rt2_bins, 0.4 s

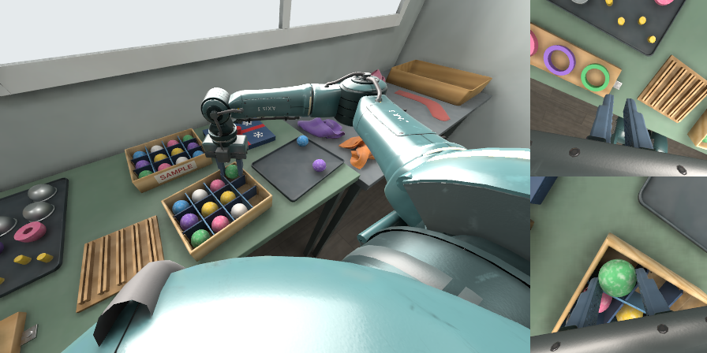R 479 -135 61, -1 -1 -100, -56 -83 1, 44. L 370 379 224, 0 0 -100, 33 -94 0, 15. Base. Head -29 48. Camera 98 -39 457, 58 -33 -74, -49 -87 0

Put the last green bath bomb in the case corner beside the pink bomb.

0 128 128 127 127 126 128 119 128 128 128 128 128 128 221 128 128 128 128 128
